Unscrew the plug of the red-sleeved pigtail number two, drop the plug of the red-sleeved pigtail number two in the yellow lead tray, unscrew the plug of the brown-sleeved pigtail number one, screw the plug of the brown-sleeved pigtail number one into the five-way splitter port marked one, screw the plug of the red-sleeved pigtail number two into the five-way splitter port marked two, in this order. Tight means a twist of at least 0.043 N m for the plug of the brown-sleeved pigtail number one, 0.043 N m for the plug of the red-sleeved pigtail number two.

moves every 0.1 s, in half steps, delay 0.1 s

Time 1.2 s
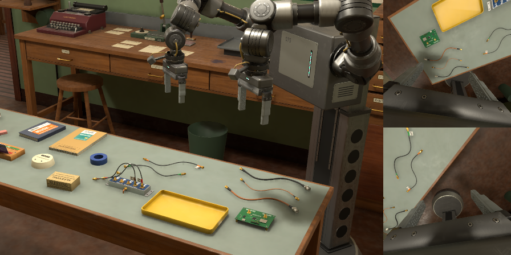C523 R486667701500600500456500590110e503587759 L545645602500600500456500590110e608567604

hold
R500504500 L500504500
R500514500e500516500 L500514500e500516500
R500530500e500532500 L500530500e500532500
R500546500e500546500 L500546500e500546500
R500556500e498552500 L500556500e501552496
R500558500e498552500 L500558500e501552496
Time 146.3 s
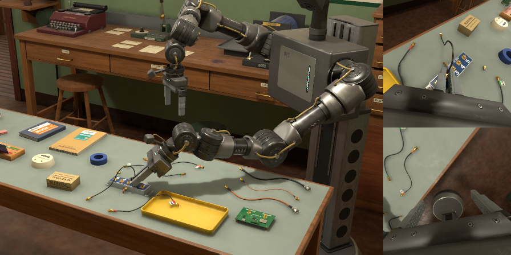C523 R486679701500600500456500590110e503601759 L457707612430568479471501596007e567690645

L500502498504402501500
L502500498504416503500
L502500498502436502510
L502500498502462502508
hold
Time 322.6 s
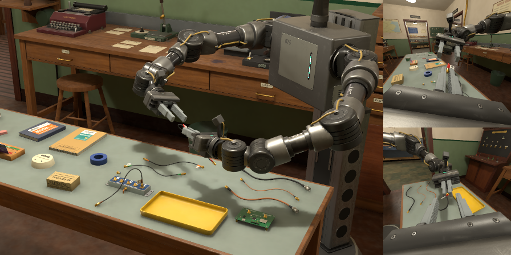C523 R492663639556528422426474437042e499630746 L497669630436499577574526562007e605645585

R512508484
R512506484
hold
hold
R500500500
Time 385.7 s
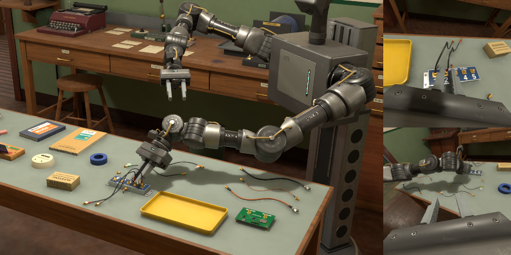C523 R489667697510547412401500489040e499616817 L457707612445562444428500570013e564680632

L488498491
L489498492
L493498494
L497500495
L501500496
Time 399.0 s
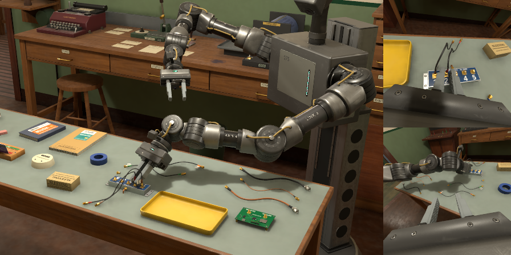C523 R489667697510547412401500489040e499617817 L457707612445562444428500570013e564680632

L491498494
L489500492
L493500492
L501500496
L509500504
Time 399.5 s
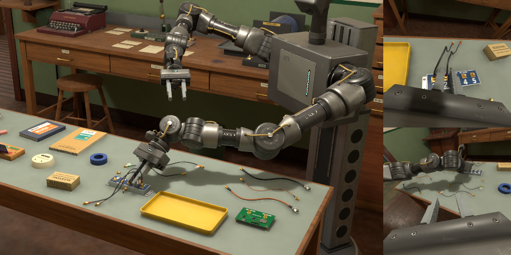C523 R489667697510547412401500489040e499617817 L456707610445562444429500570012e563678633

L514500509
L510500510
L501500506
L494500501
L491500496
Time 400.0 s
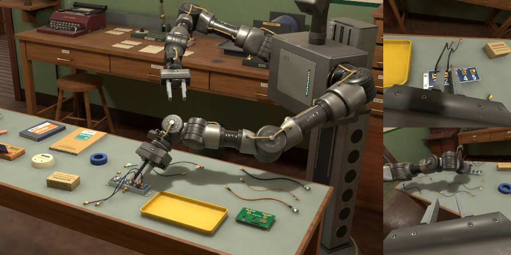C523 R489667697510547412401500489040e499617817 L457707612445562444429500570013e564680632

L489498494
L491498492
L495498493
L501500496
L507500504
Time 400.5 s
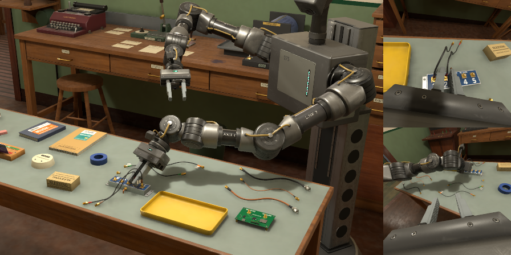C523 R489667697510547412401500489040e499617817 L456706610445562444429500570012e563678633

L514502511
L510502510
L501500506
L494498501
L491498496
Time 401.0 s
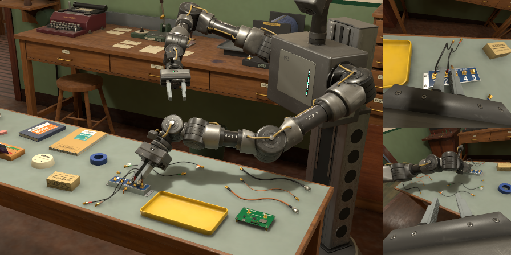C523 R489667697510547412401500489040e499617817 L457707612445562444428500570013e564680632

L489498494
L489500492
L495500495
L501500496
L509500504
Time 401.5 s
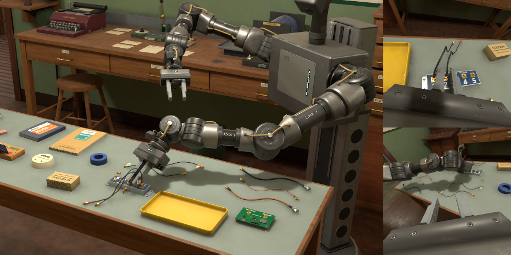C523 R489667697510547412401500489040e499617817 L456707610445562444429500570012e563679633

L514500509
L510500510
L501498506
L494500501
L493500496
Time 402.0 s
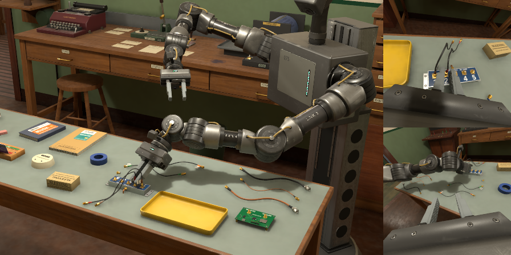C523 R489667697510547412401500489040e499617817 L457707612445562444429500570012e564680632

L491500494
L489500492
L493498492
L501498496
L509500504
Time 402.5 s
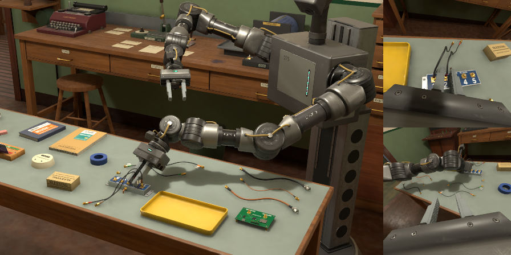C523 R489667697510547412401500489040e499617817 L455707610445562444429500570012e563678633

L514502511
L510500510
L501498506
L494500501
L491500496
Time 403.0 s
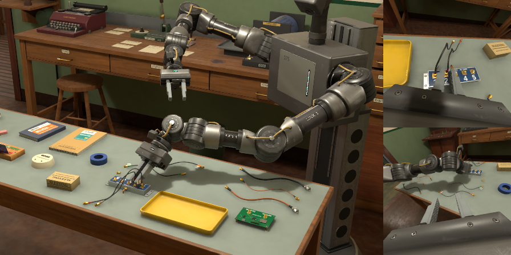C523 R489667697510547412401500489040e499617817 L457707612445562444429500570013e564680632

L491500494
L489500492
L493500492
L499498496
L507498504
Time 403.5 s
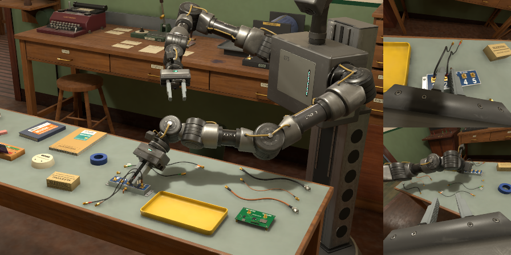C523 R489667697510547412401500489040e499617817 L456707610445562444429500570012e563679633

L512500509
hold
hold
hold
L502500502
hold
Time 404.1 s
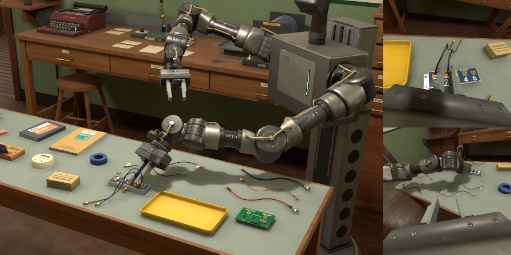C523 R489667697510547412401500489040e499617817 L457707611445562444429500570012e564680632

L501500504
L497500504
L494500501
L493498496
L491498494
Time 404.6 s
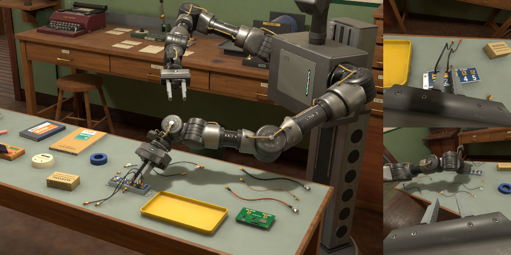C523 R489667697510547412401500489040e499617817 L457707611445562444428500570013e564680633

L491498492
hold
L501500496
L507500504
L512500509
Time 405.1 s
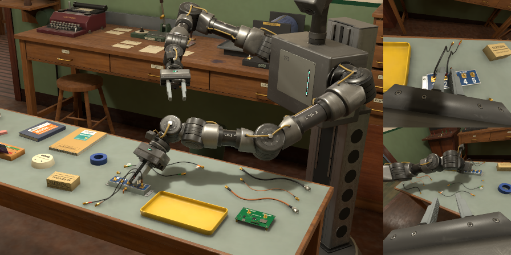C523 R489667697510547412401500489040e499617817 L456707610445562444429500570012e563679633

L508500510
hold
L496500501
L493500496
L489500494
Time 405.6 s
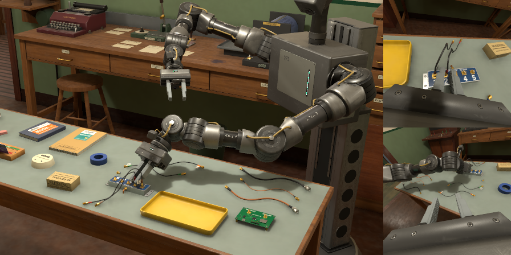C523 R489667697510547412401500489040e499617817 L457707611445562444429500570013e564680633

L491500492
hold
L501498496
L507498504
L512500509
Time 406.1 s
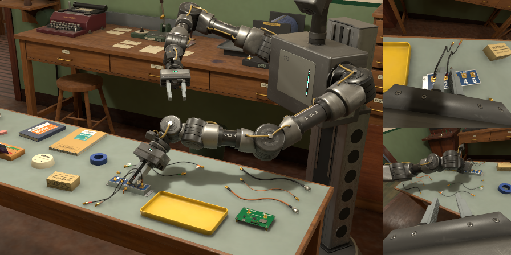C523 R489667697510547412401500489040e499617817 L456706610445562444429500570012e563679633

L508502510
L501500506
L496500501
L493500496
L489498494
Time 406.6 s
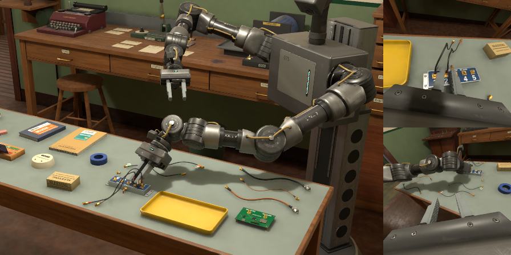C523 R489667697510547412401500489040e499617817 L457707611445562444428500570013e564680633

L489498492
L495498493e499490496
L501500496
L507500504
L514502511
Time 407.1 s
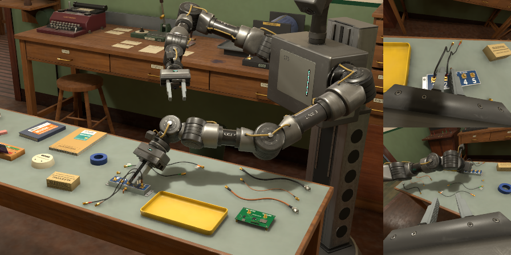C523 R489667697510547412401500489040e499617817 L456706610445561444429500570012e563678633

L510500510
L501500506
L494498501
L493500496
L491498494
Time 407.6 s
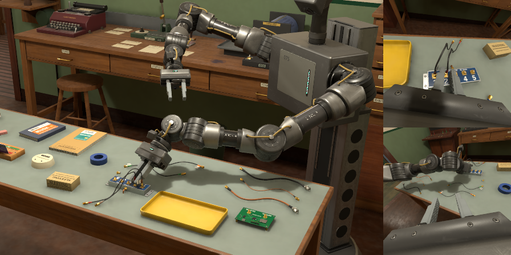C523 R489667697510547412401500489040e499617817 L457707611445562444428500570013e564680632

L489500492
L493500494
L501500496
L509500504
L514500509
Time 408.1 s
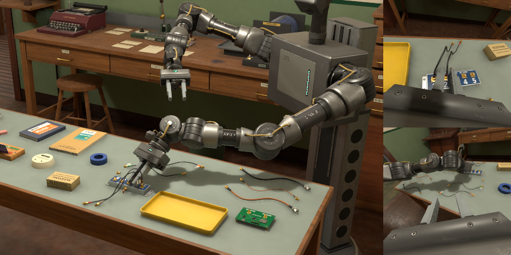C523 R489667697510547412401500489040e499617817 L456707610445562444429500570012e563678633

L508500510
L501498506
L494500501
L493500496
L491500494
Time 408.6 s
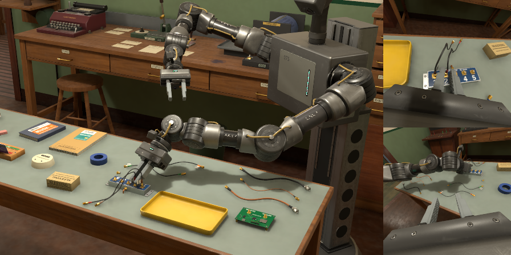C523 R489667697510547412401500489040e499617817 L457707611445562444429500570012e564680632

L491498492
L495498493
L499500496
L507500504
L512502509
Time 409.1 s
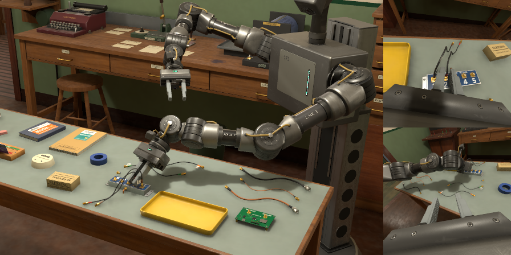C523 R489667697510547412401500489040e499617817 L456706610445562444429500570012e563678633

L510500510
L501500506
L496500501
L493500496
L491498494
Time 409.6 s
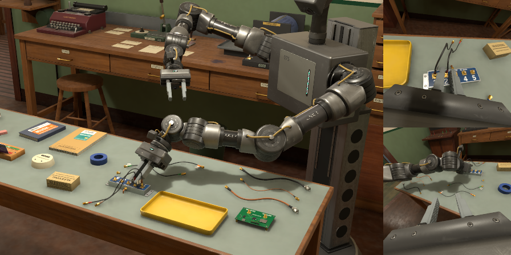C523 R489667697510547412401500489040e499617817 L457707611445562444428500570013e564680632

L489498492
hold
L499500496
hold
hold
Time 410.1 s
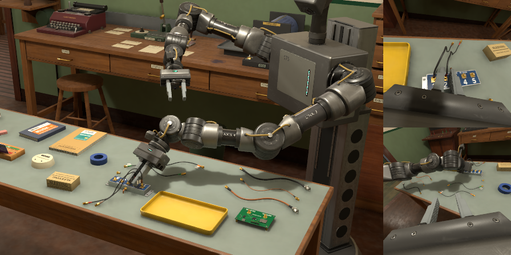C523 R489667697510547412401500489040e499617817 L456707610445562444429500570012e563678633

hold
hold
hold
L502500498
hold
L502500498
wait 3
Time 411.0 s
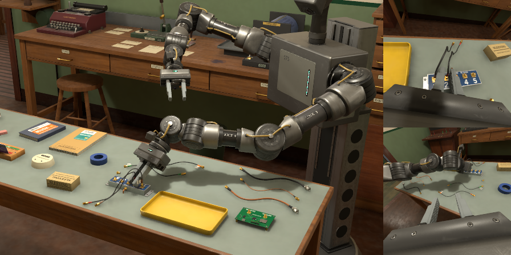C523 R489667697510547412401500489040e499617817 L456707610445562444429500570012e563679632

L507500506
L512500511
L510500512
L500498508
L494500501
L491500496
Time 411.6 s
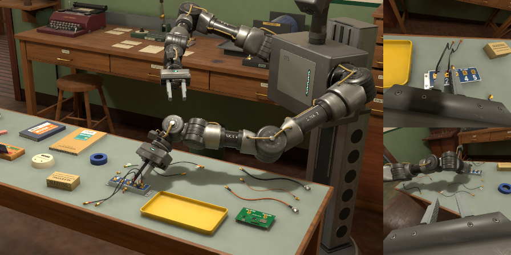C523 R489667697510547412401500489040e499617817 L457707612445562444429500570012e564680632

L491498492
L493498492
L495498493
L501500496
L510500502
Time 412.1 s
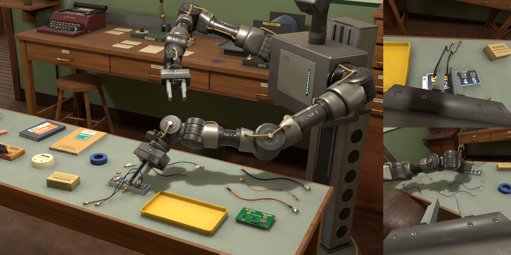C523 R489667697510547412401500489040e499617817 L456707610445562444429500570012e563679633

L514502509
L510500510
L500500508
L494500501
L493500496
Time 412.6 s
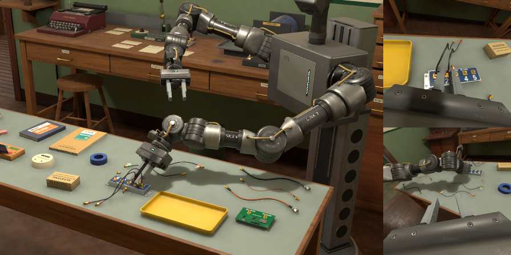C523 R489667697510547412401500489040e499617817 L457707612445562444429500570012e564680632

L491498492
L491498492
L495498493
L503500496
L510500502
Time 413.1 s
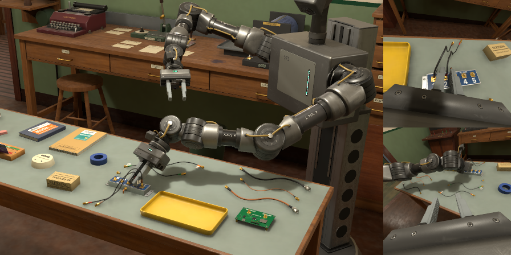C523 R489667697510547412401500489040e499617817 L456707610445561444429500570012e563679633

L514502509
L508500510
L500500508
L494500501
L493500496
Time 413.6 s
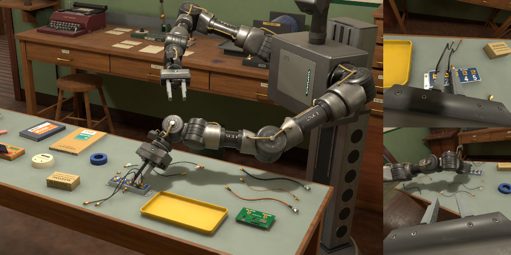C523 R489667697510547412401500489040e499617817 L457707612445561444429500570012e564680632

L491498492
L491498492
L495500493
L501500496
L510500502
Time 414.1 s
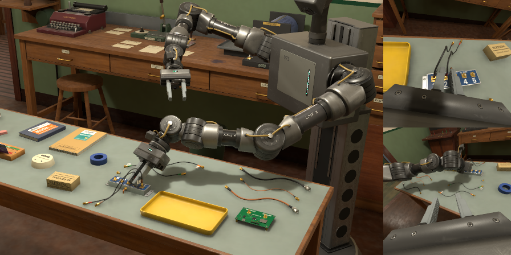C523 R489667697510547412401500489040e499617817 L456707610445562444429500570012e563679633

L514500509
L510500510
L500500508
L494500501
L491500496
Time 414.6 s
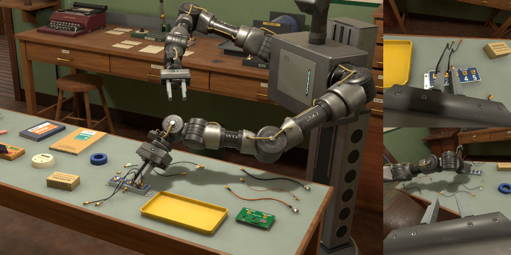C523 R489667697510547412401500489040e499617817 L457707612445561444429500570012e564680632

L491500492
L491500492
L495498493
L501498494
L510500502
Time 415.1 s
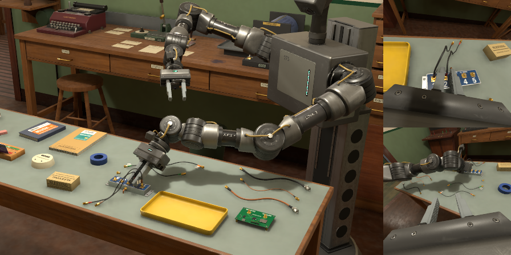C523 R489667697510547412401500489040e499617817 L456707610445562444429500570012e563679633

L514502509
L510500512
L500498508
L496500501
L493500494
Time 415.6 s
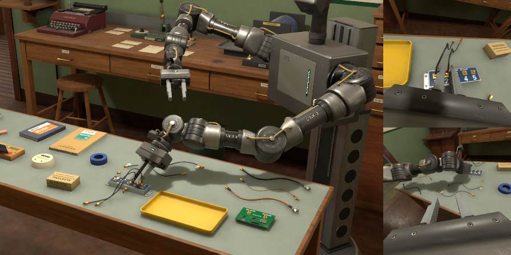C523 R489667697510547412401500489040e499617817 L457707612445562444429500570012e564680632

L491500492
L491500492
L497498493
L501498496
L510500502
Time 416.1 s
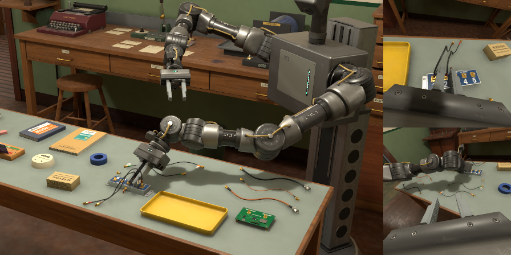C523 R489667697510547412401500489040e499617817 L456707610445561444429500570012e563679633

L514502509
L510500510
L500500508
L494500501
L491500496
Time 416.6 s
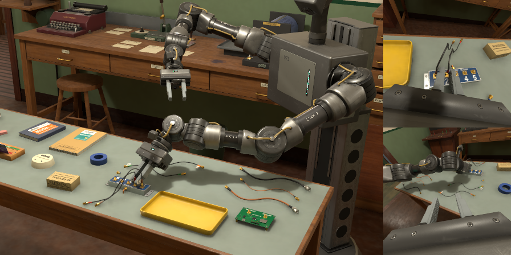C523 R489667697510547412401500489040e499617817 L457707612445562444429500570012e564680633

L491498492e494486501
L491498492e494486501
L495498493e498492498
L501500496e503500496
L503500496
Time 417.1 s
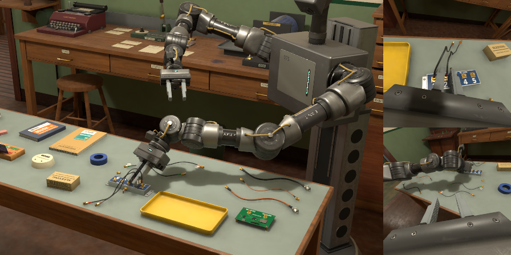C523 R489667697510547412401500489040e499617817 L456707610445561444429500570012e563678633

hold
hold
hold
L507500506
L514500513
L510502512
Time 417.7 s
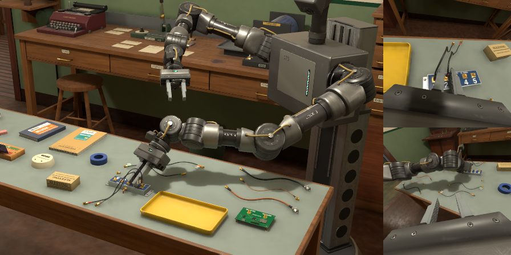C523 R489667697510547412401500489040e499617817 L457707610445562444429500570012e564680632

L500500508
L494500501
L493498496
L491498492
L491498492
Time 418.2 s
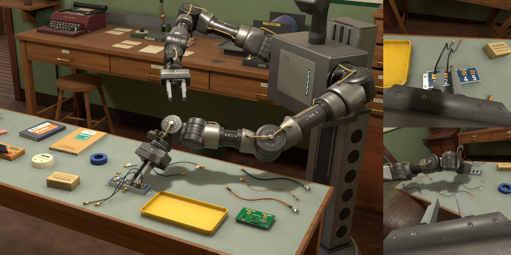C523 R489667697510547412401500489040e499617817 L457707611445562444429500570012e564679632

L495500493
L501500494
L510500502
L514500509
L510500512
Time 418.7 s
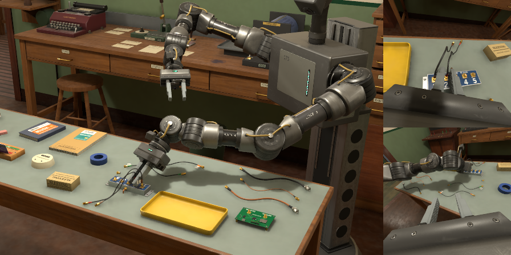C523 R489667697510547412401500489040e499617817 L456707610445562444429500570012e563679632

L500500508
L494500501
L493500494
L491498492
L491498492
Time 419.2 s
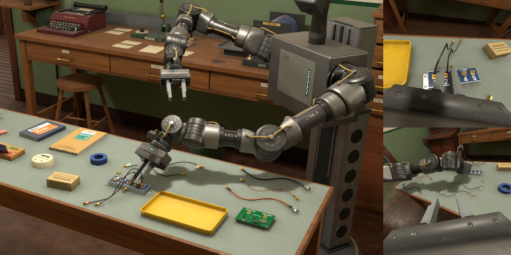C523 R489667697510547412401500489040e499617817 L457707611445562444429500570012e563679633

L495498493
L501500496
L509500504
L514502509
L510500510
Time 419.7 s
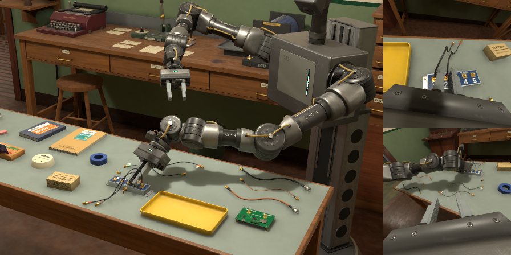C523 R489667697510547412401500489040e499617817 L456707610445562444429500570012e563679632

L501500506
L494500501
L493500496
L491498492
L491498492
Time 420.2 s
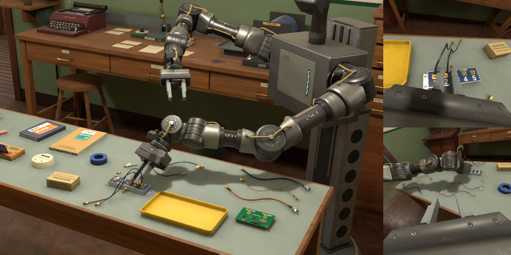C523 R489667697510547412401500489040e499617817 L457707611445562444429500570012e563679633

L495500493
L503500496
L510500502
L514500509
L508500510
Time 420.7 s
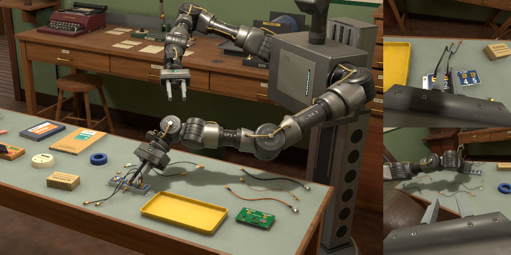C523 R489667697510547412401500489040e499617817 L457707610445562444429500570012e564680632

L500500508
L494500501
L493500496
L491498492
L491498492
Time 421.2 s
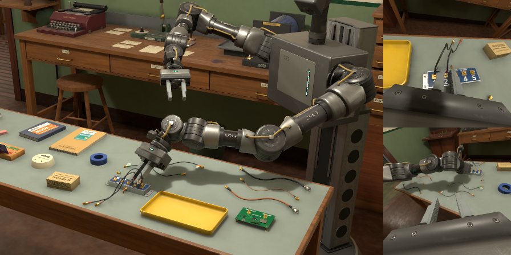C523 R489667697510547412401500489040e499617817 L456707611445562444429500570012e563679633

L495500493
L501500496
L510500502
L514500509
L510500510
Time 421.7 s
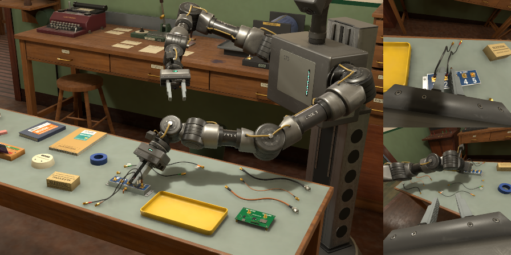C523 R489667697510547412401500489040e499617817 L457707610445562444429500570012e564680632

L500500508
L494500501
L491500496
L491500492
L491500492
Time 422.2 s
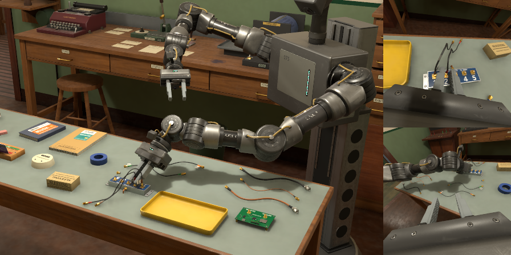C523 R489667697510547412401500489040e499617817 L456707611445562444428500570012e563679633

L495500493
L501500496
L510500502
L514500509
L510500510
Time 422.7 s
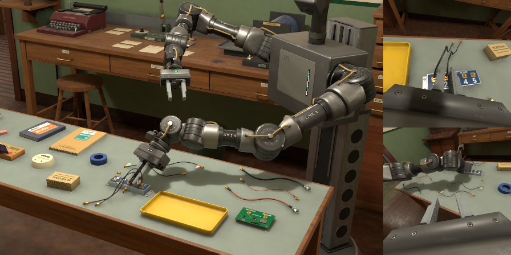C523 R489667697510547412401500489040e499617817 L456707610445562444429500570012e563679633

L500498508
L494500501
L493500496
L491500492
L491498492
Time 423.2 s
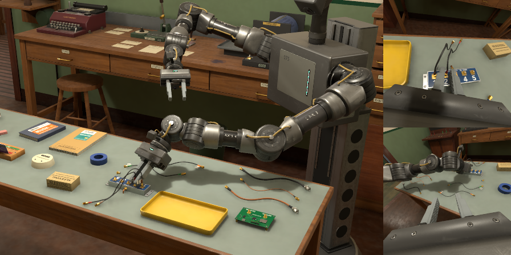C523 R489667697510547412401500489040e499617817 L457707611445562444429500570012e563679633

L495498493
L501500494
hold
hold
hold
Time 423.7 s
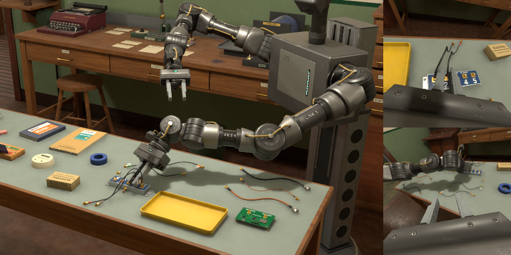C523 R489667697510547412401500489040e499617817 L456707610445562444429500570012e563679633

L505500505
L511500508
L509500508
L504498503
hold
